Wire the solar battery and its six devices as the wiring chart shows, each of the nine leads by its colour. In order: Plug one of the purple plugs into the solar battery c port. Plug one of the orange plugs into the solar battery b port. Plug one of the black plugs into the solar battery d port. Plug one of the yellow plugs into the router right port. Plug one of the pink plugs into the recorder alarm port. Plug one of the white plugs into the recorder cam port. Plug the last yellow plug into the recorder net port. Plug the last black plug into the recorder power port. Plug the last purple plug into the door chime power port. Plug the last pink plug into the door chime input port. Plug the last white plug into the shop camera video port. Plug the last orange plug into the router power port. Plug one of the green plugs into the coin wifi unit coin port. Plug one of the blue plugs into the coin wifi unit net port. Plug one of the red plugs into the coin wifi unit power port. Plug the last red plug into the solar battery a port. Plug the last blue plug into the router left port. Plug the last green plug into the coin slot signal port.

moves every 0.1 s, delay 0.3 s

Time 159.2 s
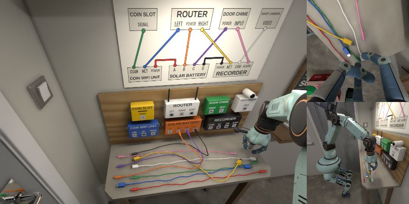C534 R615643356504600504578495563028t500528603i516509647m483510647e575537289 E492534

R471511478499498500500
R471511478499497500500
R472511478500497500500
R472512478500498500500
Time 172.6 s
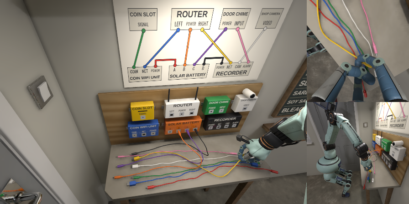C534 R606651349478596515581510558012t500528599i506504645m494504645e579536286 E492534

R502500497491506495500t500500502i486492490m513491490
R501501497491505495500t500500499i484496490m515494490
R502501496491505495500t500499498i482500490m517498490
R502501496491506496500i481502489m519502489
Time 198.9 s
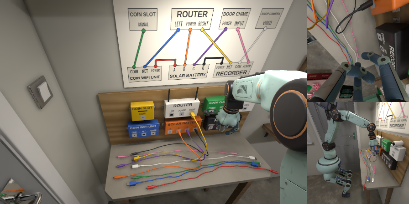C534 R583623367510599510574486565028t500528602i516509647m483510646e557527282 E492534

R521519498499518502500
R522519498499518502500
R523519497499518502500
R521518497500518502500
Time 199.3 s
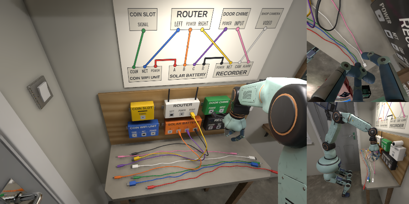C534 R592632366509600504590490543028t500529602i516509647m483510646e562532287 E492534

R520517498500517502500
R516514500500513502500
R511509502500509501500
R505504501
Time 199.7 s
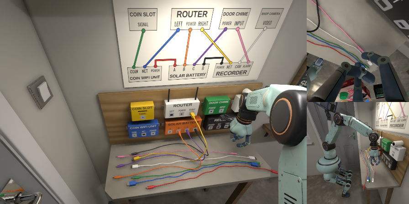C534 R601640365506600501598494517028t500529602i516509647m483510646e568538292 E492534

R501501500500501500500
R500500500
hold
R499501500
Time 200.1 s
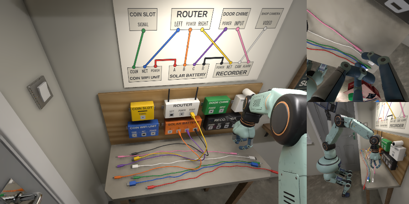C534 R605643365505600500600495506028t500529602i516509647m483510646e571541294 E492534

R493505500
R486510500500499500500
R478516500
R473520501500499499500
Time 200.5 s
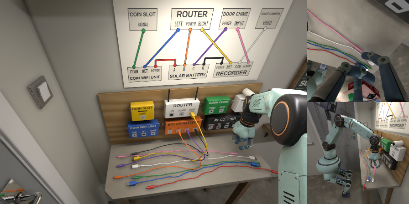C534 R605644365505600500600495506028t500529602i516509647m483510646e571541294 E492534

R474521501500499499500
R477520501500498500500
R484518501
R492517500
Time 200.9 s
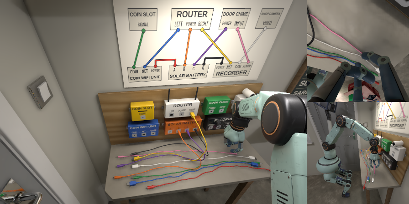C534 R595651365506600500600494507028t500529602i516509647m483510646e568542296 E492534

R497513501
R499509501
R500504501
hold
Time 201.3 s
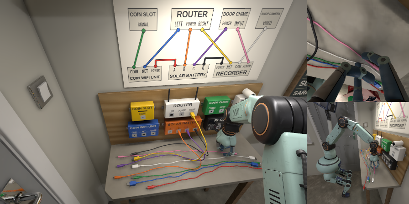C534 R589659366505600500599495509028t500529602i516509647m483510646e565544299 E492534

Ri502500500m501500500
hold
R501501500i503501501m502500501
R506500500
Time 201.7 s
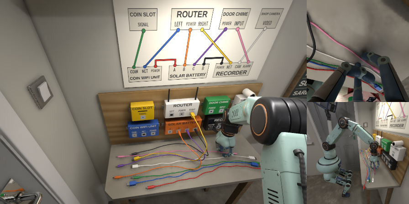C534 R589660366505600500599495509028t500529602i516509646m483510646e565546300 E492534

R511500500
R516500500m500501501
R518500500500501500500i500501500m498502500
R518500500i498500500m496503500
R515500499m495503499
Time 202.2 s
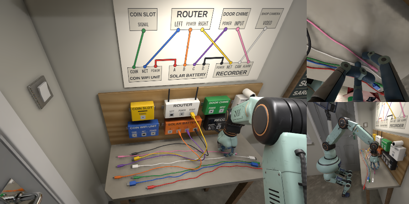C534 R592660366505600500599495509028t500529602i518510647m485509647e566546300 E492534

R511501499m499501500
R506501500i498500499m501499500
Ri499500499
Ri500501499
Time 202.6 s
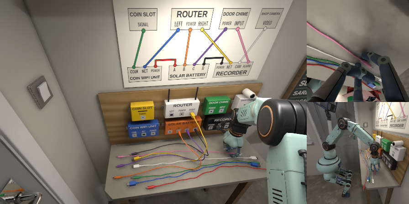C534 R599660366505600500600495508030t500529602i517510647m482511646e570547300 E492534

R500500500i501500500m501500500
R501500500m502500501
R502500500i501500501m502500500
Rm501500500
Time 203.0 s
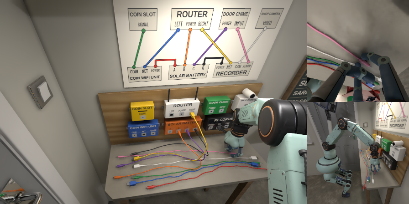C534 R600660366505600500600495508028t500529602i515509646m483510647e571548300 E492534

hold
Rm498501500
hold
hold
hold
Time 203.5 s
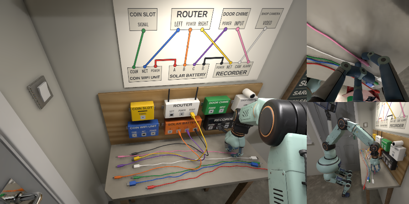C534 R601660366505600500600495508028t500529602i516510647m484509647e571548300 E492534

R500501500m500499500
hold
Ri501500500m501499500
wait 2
R500499501
R500498501
hold
R501500500
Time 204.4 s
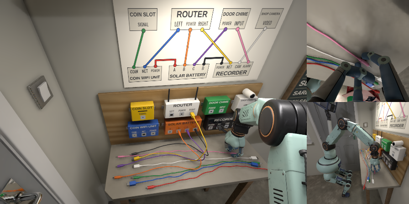C534 R601660366505600500600495508028t500529602i517509646m484509647e571548300 E492534

hold
R500501500i499500500
hold
R500500500
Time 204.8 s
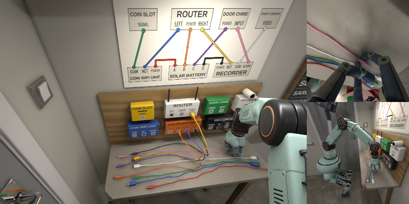C534 R601660366505600500600495508028t500529602i517509646m484509647e571548300 E492534

R500499500
R500499499
hold
hold
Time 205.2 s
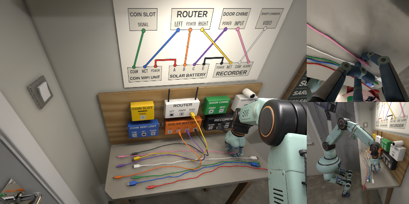C534 R601660366505600500600495508028t500528602i516509646m484509647e571548300 E492534

Ri497498500m503499500
Ri489494497m511494497
Ri489494497
Ri489493496m511493496
Ri493495497m508495497
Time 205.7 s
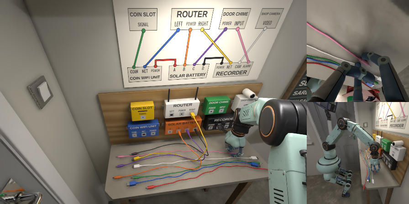C534 R601660366505600500600495508027t500529602i516509647m484509647e571548300 E492534

Ri488494493m513494493
Ri485495491m515495491
Rt500499498i483497490m517497490
Ri482500490m519500490
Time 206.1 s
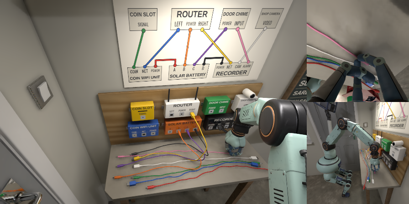C534 R601660366505600500600495508013t500529602i508502645m492502645e571548300 E492534

Ri480502489m520502489
hold
hold
hold
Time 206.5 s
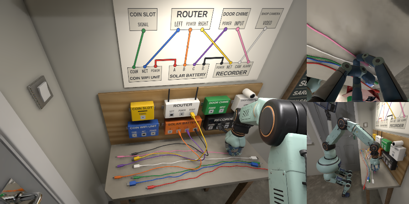C534 R601660366505600500600495508011t500528600i507501644m493500644e571548300 E492534

R500491499
R500482498500499500500
R501477499500495500500
R503478500500490499500
